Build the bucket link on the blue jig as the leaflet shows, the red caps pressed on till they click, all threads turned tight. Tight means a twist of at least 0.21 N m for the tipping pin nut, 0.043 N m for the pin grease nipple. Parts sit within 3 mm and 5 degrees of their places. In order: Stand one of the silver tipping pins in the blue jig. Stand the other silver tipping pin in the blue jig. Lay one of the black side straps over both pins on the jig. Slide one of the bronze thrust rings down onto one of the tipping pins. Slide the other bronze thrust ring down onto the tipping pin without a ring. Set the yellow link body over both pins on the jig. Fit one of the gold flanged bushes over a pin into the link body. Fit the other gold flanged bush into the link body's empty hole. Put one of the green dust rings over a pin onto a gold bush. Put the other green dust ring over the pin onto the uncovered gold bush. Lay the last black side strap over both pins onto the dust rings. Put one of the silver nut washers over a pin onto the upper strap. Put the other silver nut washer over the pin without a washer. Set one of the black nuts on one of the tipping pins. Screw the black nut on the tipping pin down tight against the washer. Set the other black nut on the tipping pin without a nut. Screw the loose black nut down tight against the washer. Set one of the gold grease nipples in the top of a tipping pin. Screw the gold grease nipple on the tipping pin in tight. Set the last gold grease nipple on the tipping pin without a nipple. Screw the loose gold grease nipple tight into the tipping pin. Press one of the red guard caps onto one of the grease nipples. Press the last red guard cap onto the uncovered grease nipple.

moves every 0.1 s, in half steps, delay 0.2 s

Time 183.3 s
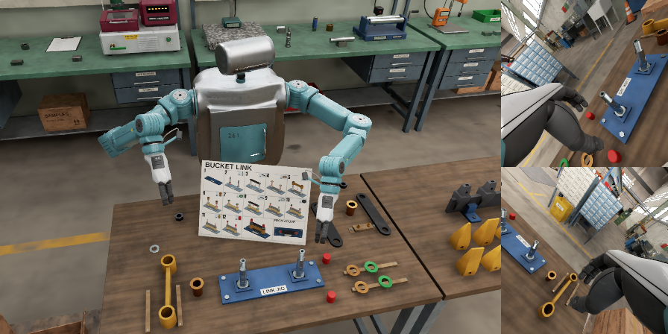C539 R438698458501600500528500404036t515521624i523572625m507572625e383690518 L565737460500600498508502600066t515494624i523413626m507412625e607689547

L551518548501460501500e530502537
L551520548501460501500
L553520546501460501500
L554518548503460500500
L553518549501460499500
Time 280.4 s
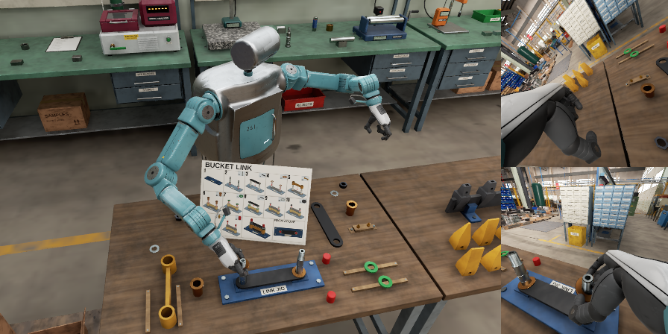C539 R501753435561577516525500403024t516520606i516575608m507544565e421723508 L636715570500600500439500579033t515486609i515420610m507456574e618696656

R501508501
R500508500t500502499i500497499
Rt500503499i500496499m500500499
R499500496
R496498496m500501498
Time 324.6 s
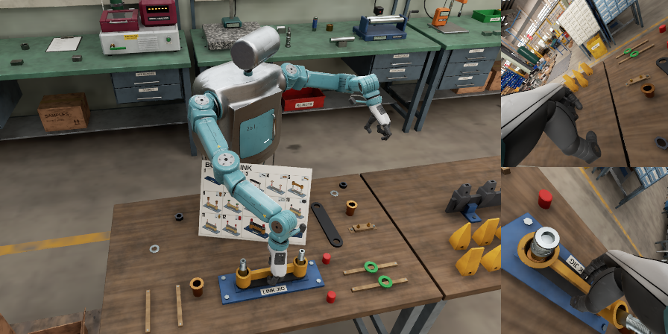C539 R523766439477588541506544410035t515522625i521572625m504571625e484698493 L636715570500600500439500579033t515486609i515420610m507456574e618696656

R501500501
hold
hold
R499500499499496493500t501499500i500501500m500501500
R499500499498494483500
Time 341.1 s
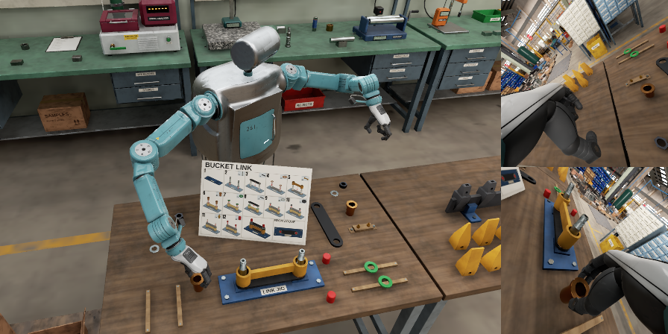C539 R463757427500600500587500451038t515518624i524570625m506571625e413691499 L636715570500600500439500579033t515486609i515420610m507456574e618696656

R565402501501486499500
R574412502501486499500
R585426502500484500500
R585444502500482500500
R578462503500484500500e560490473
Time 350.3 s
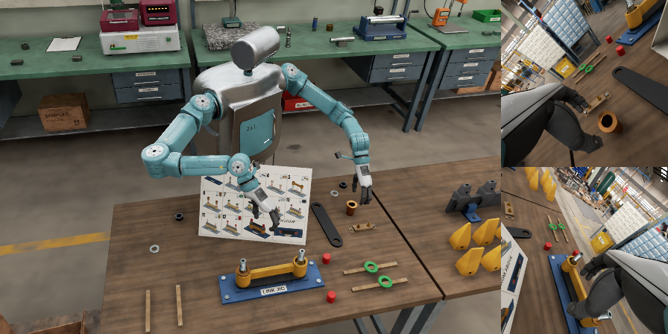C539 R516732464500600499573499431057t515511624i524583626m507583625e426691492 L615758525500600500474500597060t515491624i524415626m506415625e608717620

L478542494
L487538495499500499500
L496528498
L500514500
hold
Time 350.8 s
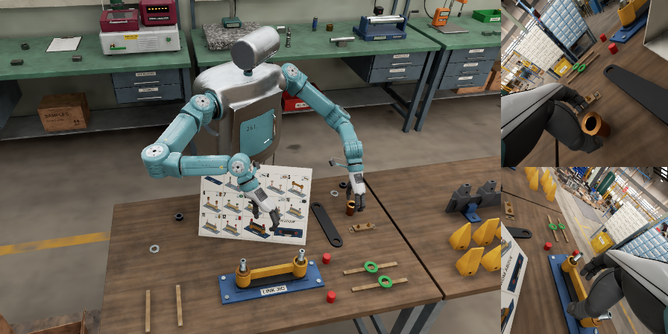C539 R516732464500600499573499431057t515511624i524583626m507583625e426691492 L611767523500600499475501597060t515491624i524415626m506415625e605722620

hold
Lt500497500i500502500m500503500
Lt500495500i500504500m500505500
Li500504500m500505500
Lt500495500i500505500m500505500
Lt500496500i500505500m500505500
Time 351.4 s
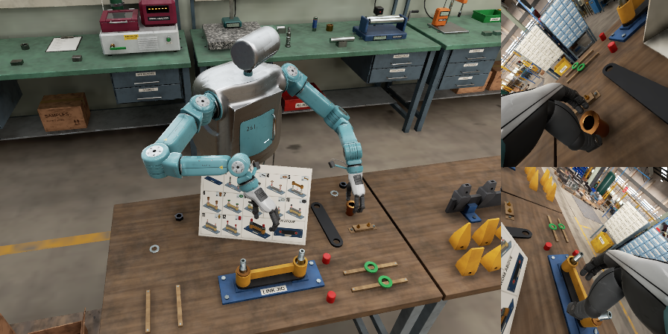C539 R516732464500600499573499431057t515511624i524583626m507583625e426691492 L611768523500600499475501597053t515487624i524418626m506419625e605722620

Lt500496500i500505500m500505500
Lt500501500i500506500m500505500
Lt500502500i500506500m500505500
Li500506500m500505500
Li500506500m500505500
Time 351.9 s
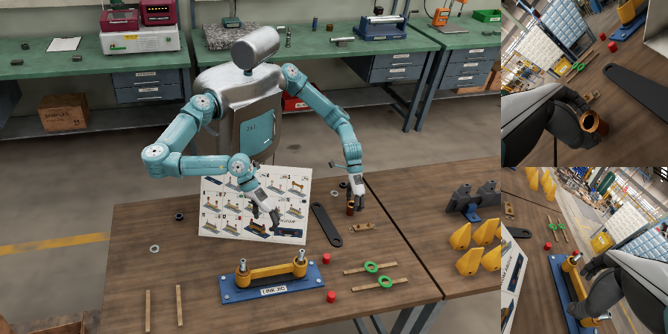C539 R516732464500600499573499431057t515511624i524583626m507583625e426691492 L611768523500600499475501597044t515486624i524427626m506427625e605722620

Li500501500m500505500
Lt500492499i500503499m500502499
Lt501483498i499506498m500504498
Lt501477496i499510497m500507497
L500500500t502479497
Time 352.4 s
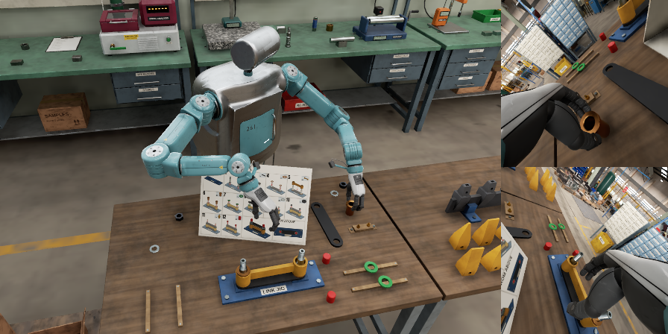C539 R516732464500600499573499431057t515511624i524583626m507583625e426691492 L611768523500600500475501597039t515484624i524430625m506430625e605722620

Lt502479496i499512497m500510497
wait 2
L500488500
L500472503e513484502
L503448509500498500500
L504430521500496500500
L508418537500494500500
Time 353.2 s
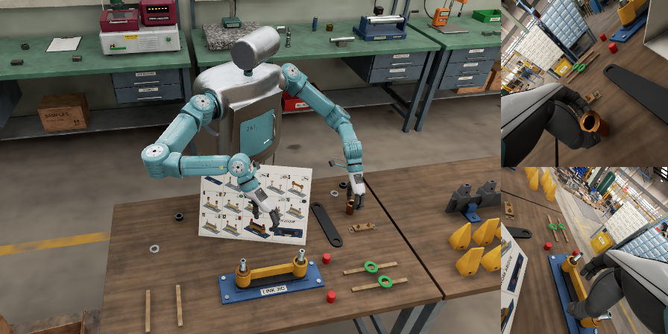C539 R516732464500600499573499431057t515511624i524583626m507583625e426691492 L611765524500600500475500597038t515484624i524431625m507431625e607719620

L510416551500492500500
L512414555501492501500
L510414557501492501500
L510412557500492500500
L511414558500490500500
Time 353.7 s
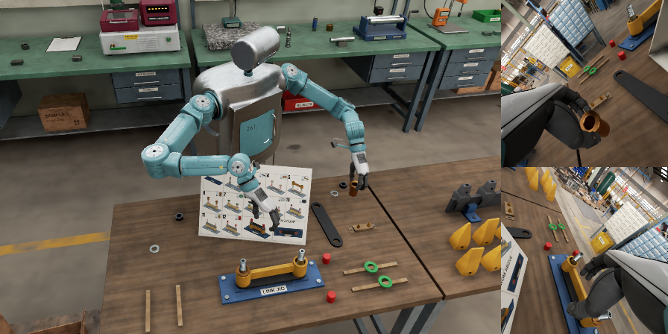C539 R516732464500600499573499431057t515511624i524583626m507583625e426691492 L613744535500600499469501595038t515484624i524431625m507431625e613712630

L512416555501490501500
L512420553501492501500
L510430545501494501500
L508444537501494501500e511468523
L505460526
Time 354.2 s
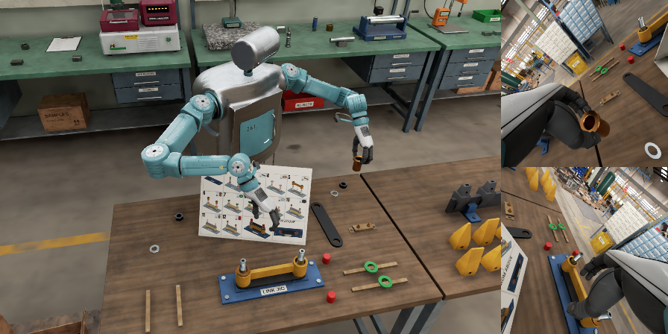C539 R516732464500600499573499431057t515511624i524583626m507583625e426691492 L616722549500600499461501592038t515484624i524431625m507431625e617703639

L502474517500498500500
hold
L500494503
hold
hold
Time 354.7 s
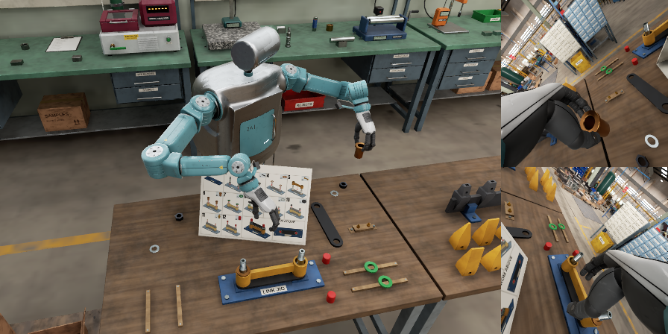C539 R516732464500600499573499431057t515511624i524583626m507583625e426691492 L617715555500600499459501591038t515484624i524431625m507431625e618699641

hold
B500500498
B500501492
B500502482
R500500500 B500503473
B500504464
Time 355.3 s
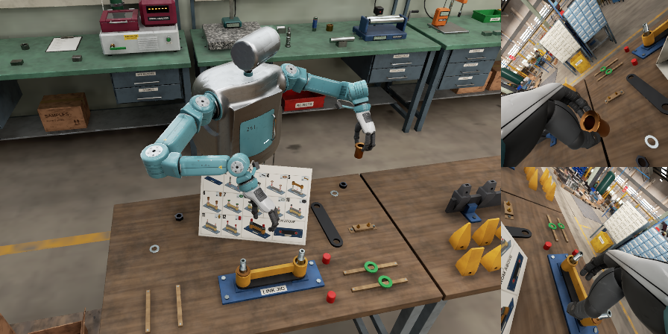C539 R514732464500600499572499430057t515511624i524583626m507583625e423691494 L616715553500600499461501592038t515484624i524431625m507431625e619699638

B501506456
Lt503479496i498511498m499509497 B501507448
B501507441
B500507435
L499498499 B500508430
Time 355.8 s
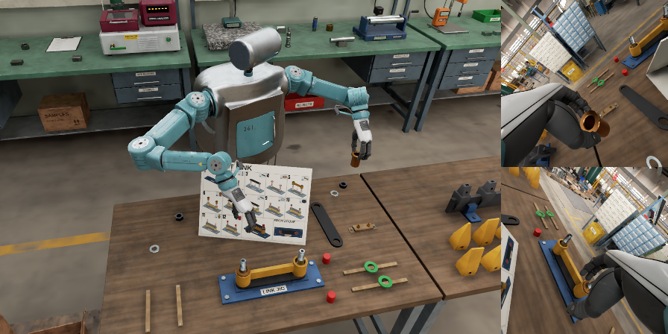C539 R492732463500600499559499419057t515511624i524583626m507583625e406691509 L607715534500600499476500597038t516484624i524430625m506431625e624699616

B501509426
B501509423
B501509421
B501510420
B501510420
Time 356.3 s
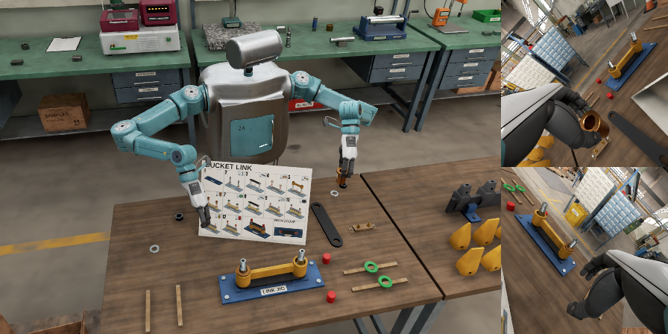C539 R454732471500600499535499406057t515511624i524583626m507583625e384691540 L585715507500600500504500600038t516484624i524430626m506431625e623699581

B501509421
B501509424
Lt500479496 B501509427
B501508432
B501507437
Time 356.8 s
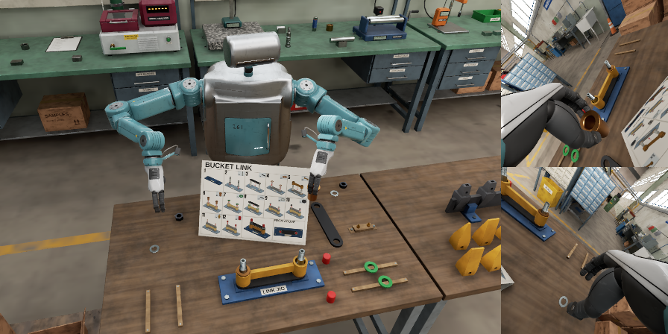C539 R418732491500600499505499400057t515511624i524583626m507583625e371691577 L553715486500600500533500594038t516484624i524430626m506431625e612699545

B501507444
B501506451
B500505458
B500504467
B500503476
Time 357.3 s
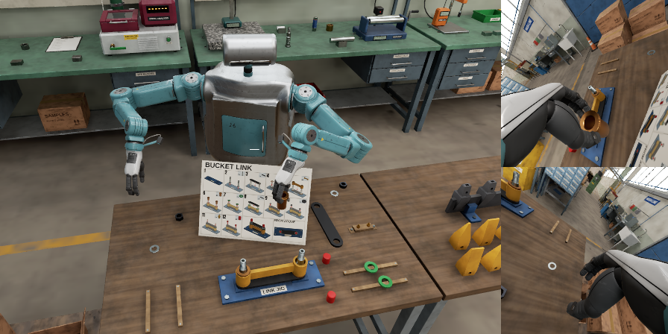C539 R396732511500600499483499401057t515511624i524583626m507583625e369691604 L527715477500600500553500585038t515484624i524430626m506431625e599699523

B500502485
hold
hold
hold
hold
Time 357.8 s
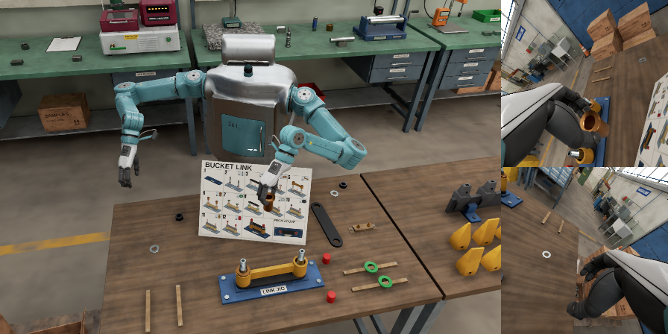C539 R390732518500600499477499403057t515511624i524583626m507583625e369691610 L519715476500600500558501581038t515484624i524430626m506431625e595699518

hold
L512502489500498500500
L526506475500496500500
L546512453500494500500
L562518438500490500500
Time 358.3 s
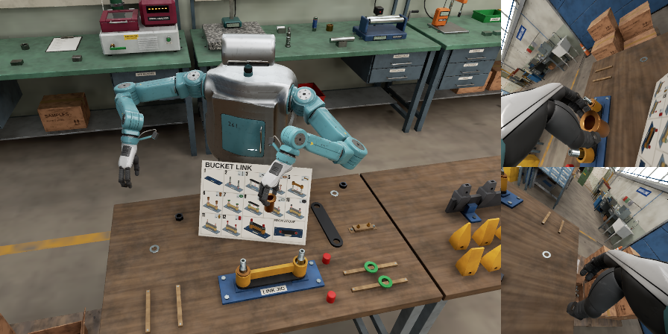C539 R390732518500600499477499403057t515511624i524583626m507583625e369691610 L521716474499600500557501582038t515484624i524430626m506431625e596699519

L574520427500488500500
L577520421499488499500
L577522421499488499500
L574522424500488500500
L567518434500490500500
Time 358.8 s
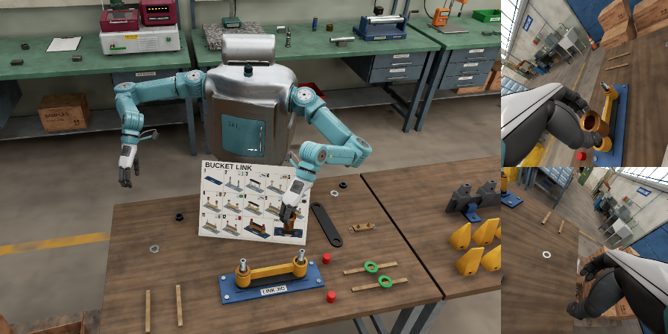C539 R390732518500600499477499403057t515511624i524583626m507583625e369691610 L540721454500600500549500587038t515484624i524430626m506431625e600700522

L555514445499492499500
L538510461499494499500
L523506475497496500500
L512502489
hold
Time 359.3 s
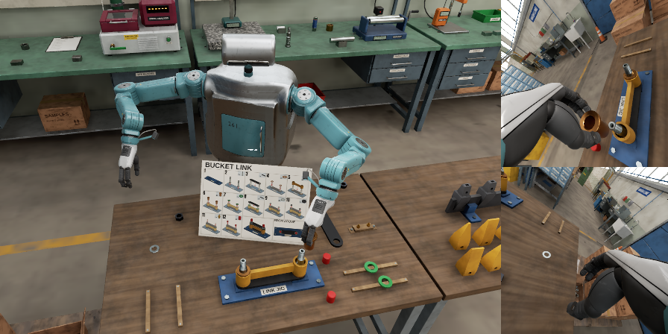C539 R390732518500600499477499403057t515511624i524583626m507583625e369691610 L552725441500600500543500590038t515484624i524430626m506431625e599699521

L500498500
Lt500479496
hold
hold
L487504504503500500500
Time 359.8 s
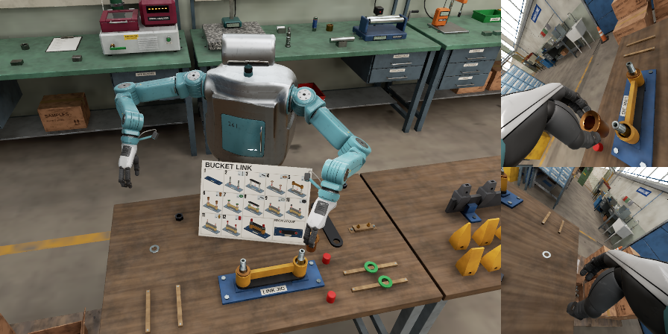C539 R390732518500600499477499403057t515511624i524583626m507583625e369691610 L553725441500600499543501590038t514484624i524431626m506431625e599699521

L476512507504500502500
L472524508504500502500
L477532508503500503500
L486538505
L496540501
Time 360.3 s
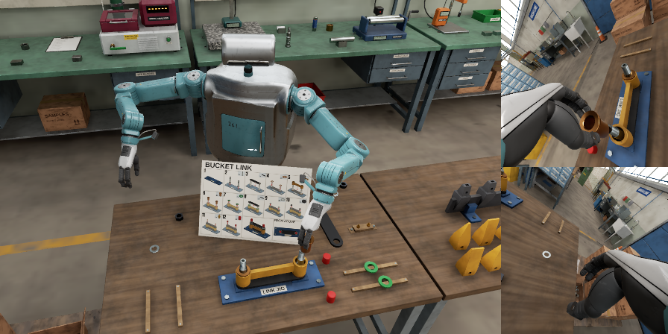C539 R390732518500600499477499403057t515511624i524583626m507583625e369691610 L548730442499600502543499590038t514484624i524431626m506431625e597702521

L500540500
L500536500
L500528500
L501524501
L501522501e504502504
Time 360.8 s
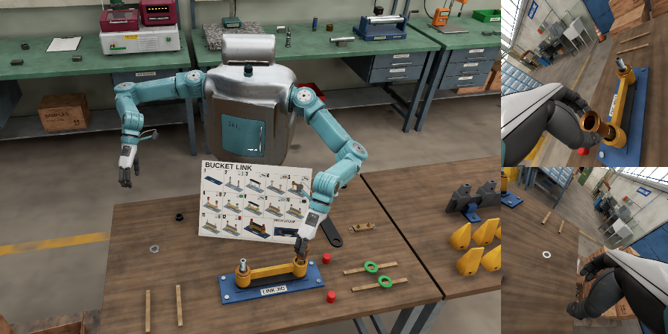C539 R390732518500600499477499403057t515511624i524583626m507583625e369691610 L547740443498600502543499590038t514484624i524431626m506431625e598706522

L501524504e506500503
L500522503
L500520503
L500524500
L501534499
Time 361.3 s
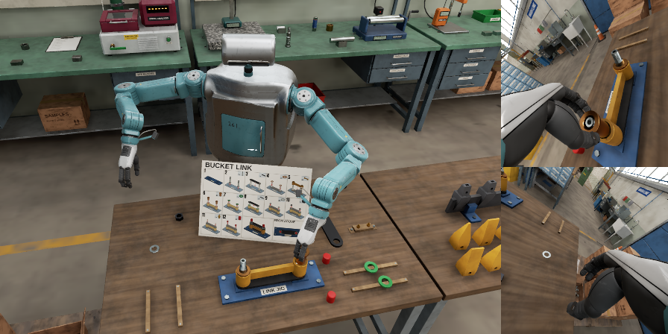C539 R390732518500600500477499403057t515511624i524583626m507583625e369691610 L547746443498600502543499590038t514484624i524431626m506431625e599707524

L500542497
L501540499t503479496
L500530500
L500522500
hold
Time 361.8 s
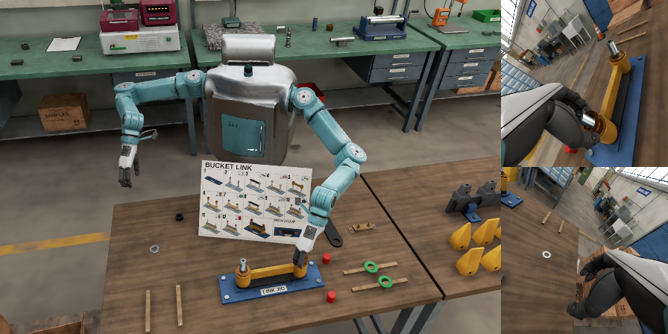C539 R390732518500600499477499403057t515511624i524583626m507583625e369691610 L547755443498600502543499590038t515484624i524431626m506431625e598710525

hold
L500502500t501484498i499509498m500506499
Lt500495499i500503499m500502499
Lt500501500i500499500m500499500
Lt500501500m500499500
Lt500501500i500498500m500498500
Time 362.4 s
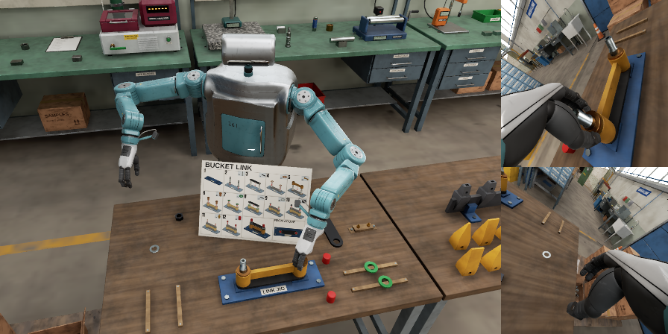C539 R390732518500600499477499403057t515511624i524583626m507583625e369691610 L547756443498600502543499590039t515485624i524430626m506431625e597711525

L500498500t500502500i500498500m500497500
Lt500505500i500493500m500493500
Lt500507500i500488500m500489500
Lt500504500i500490500
Lt501500500
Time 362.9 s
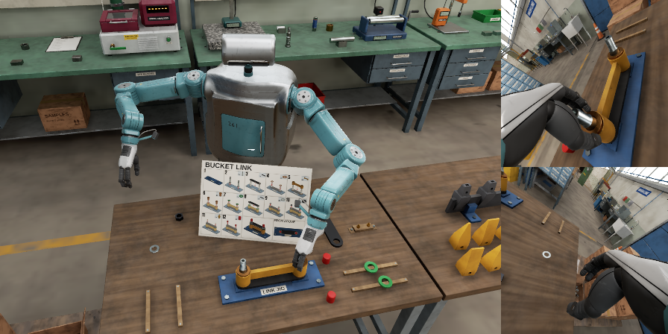C539 R390732518500600499477499403057t515511624i524583626m507583625e369691610 L547756443498600502543499590049t515489624i524425626m506425625e597711525

L500498500t500498500
L500490500t500498500
L500476500
L500454500t500499500
L501438499t500502500i500498499m500497500
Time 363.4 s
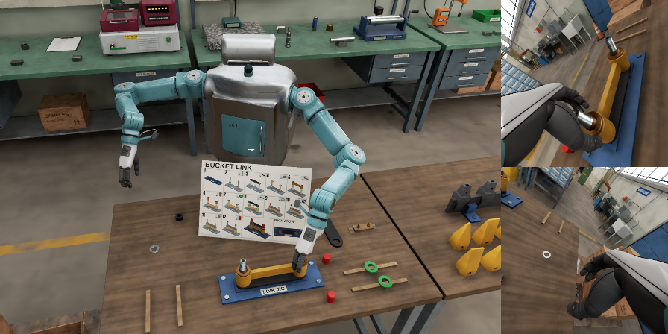C539 R390732518500600499477499403057t515511624i524583626m507583625e369691610 L547755443498600502543499590058t515490624i524417626m506418625e598710524

L510430499500498500500
L524434499501494499500i500498500
L555466497501486499500
L585506496500478500500
L602526497500474500500
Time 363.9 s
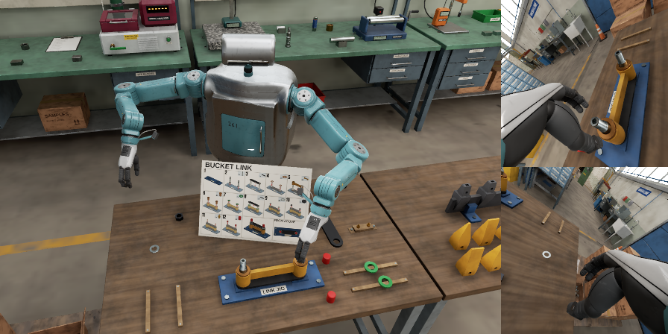C539 R390732518500600499477499403057t515511624i524583626m507583625e369691610 L551740443498600502540499592062t515492624i524415625m506415625e600704524

L605528497499474499500
L603528495499474499500
L603528495499474499500
L602528497501474499500
L603528498500474497500
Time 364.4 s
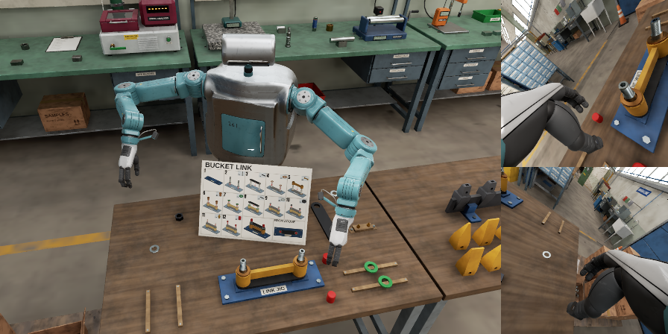C539 R390732518500600499477499403057t515511624i524583626m507583625e369691610 L577746441498600501518499598062t515492624i524414626m506415625e610703532

L602528497499474499500e518490516
L603528495499474499500e514490512
L603526495499474499500
L602528497500476497500
L598526498500476497500
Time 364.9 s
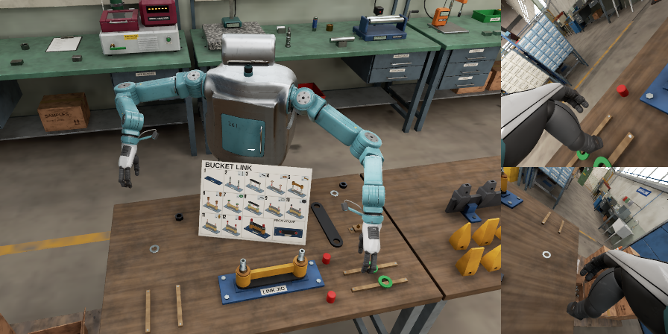C539 R390732518500600499477499403057t515511624i524583626m507583625e369691610 L604753440499600501495499600062t515492624i524414626m506415625e614702535

L589528498499478499500
L567536497499482499500
L542544498499488499500
L518542499
L507532499
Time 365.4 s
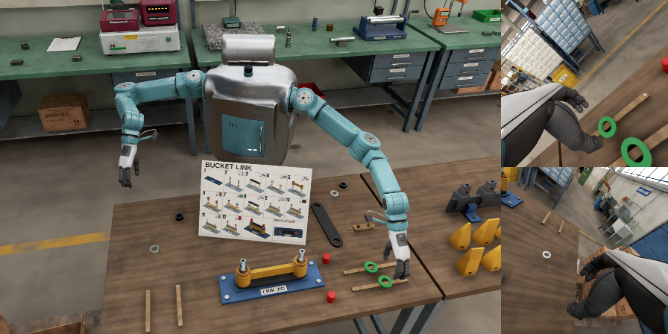C539 R390732518500600499477499403057t515511624i524583626m507583625e369691610 L626761439500600500476499597062t515492624i524414626m506415625e611704533

L500516500
hold
hold
hold
hold
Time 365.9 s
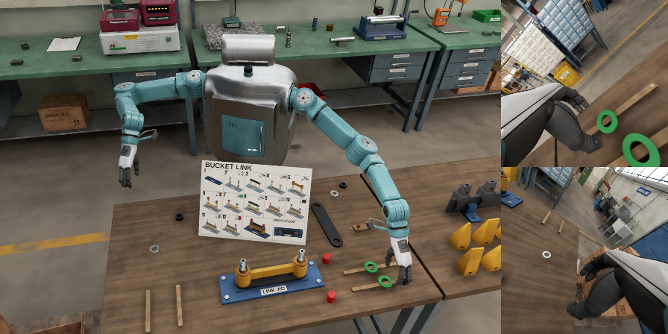C539 R390732518500600499477499403057t515511624i524583626m507583625e369691610 L628767439500600500475500597062t515492624i524414626m506415625e609706532

L490512496
L479526492
L475538491
L479544492
L487538495
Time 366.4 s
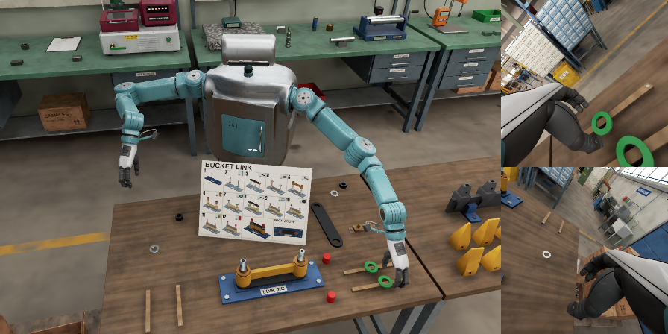C539 R390732518500600499477499403057t515511624i524583626m507583625e369691610 L624771438500600500475500597062t515492624i524414626m506415625e607708531

L496528498
hold
L500504500
hold
Lt500495500i500504500m500505500
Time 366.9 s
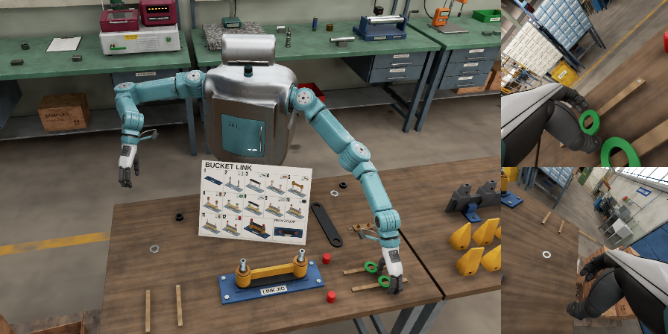C539 R390732518500600499477499403057t515511624i524583626m507583625e369691610 L623778437500600500475500597062t515492624i524414626m506415625e603711529

hold
Lt500495500i500504500m500505500
Lt500496500i500505500m500505500
Lt500496500i500505500m500505500
Lt500496500i500505500m500505500
Lt500496500i500506500m500505500
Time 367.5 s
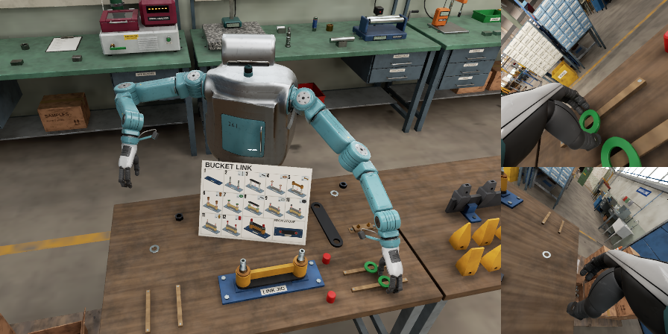C539 R390732518500600499477499403057t515511624i524583626m507583625e369691610 L623778437500600500475500597048t515485624i524421626m506423625e603711529

Lt500496500i500506500m500505500
Lt500501500i500506500m500499500
Lt500497500i500502500m500501500
Lt501490499i499503499m500504499
Lt501483497i499506498m500507498
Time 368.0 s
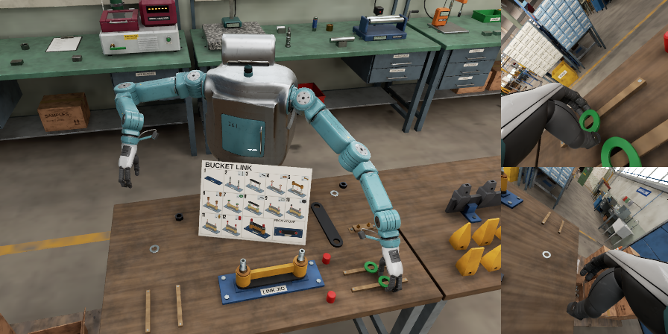C539 R390732518500600499477499403057t515511624i524583626m507583625e369691610 L623777437500600500475500597044t515485625i524427626m506425625e603711529

Lt501483497i499507498m500507498
Lt501483497i499509499m500509498
Li499509499
hold
Li499509498
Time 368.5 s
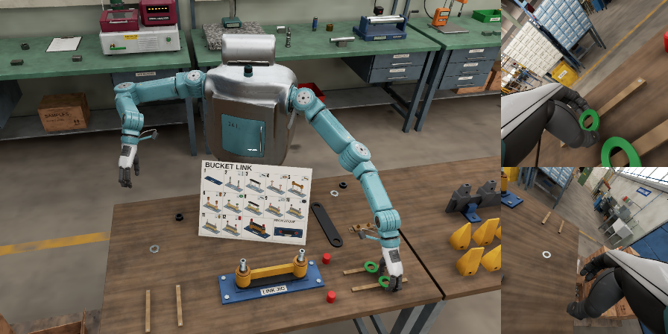C539 R390732518500600499477499403057t515511624i524583626m507583625e369691610 L623778437500600500475500597040t515482624i524427626m506426625e603711529

L500498500
L500486500501500501500
L496472498
L473458490500502500500
L455454485500506500500
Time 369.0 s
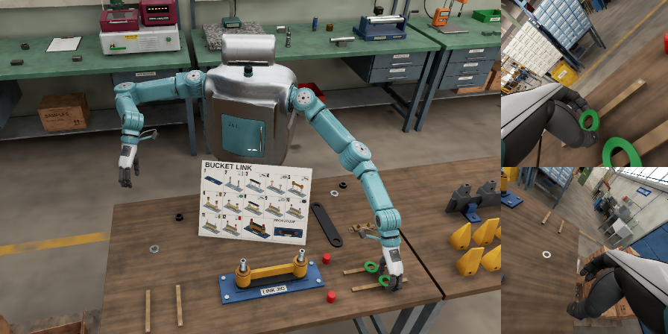C539 R390732518500600499477499403057t515511624i524583626m507583625e369691610 L623775437500600500475499597040t515482624i524428626m506427625e604710529

L465468486
hold
hold
L500500500
hold
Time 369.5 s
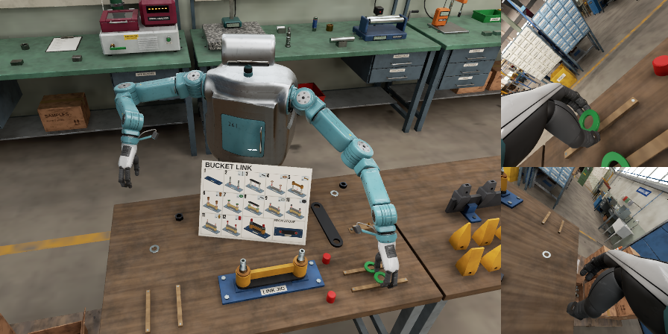C539 R390732518500600499477499403057t515511624i524583626m507583625e369691610 L616768435500600501477499597040t515482624i524428626m506427625e605708529

Le503490500
Le506482497
Le507478496
Le507480496
Le504480496
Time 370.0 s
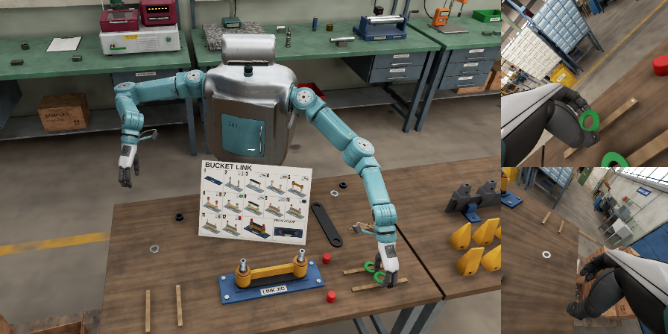C539 R390732518500600499477499403057t515511624i524583626m507583625e369691610 L616768435500600500477499597040t515482624i524428626m506427625e606705529

Le504480496
Le503478494
hold
Le502480493
L500500500
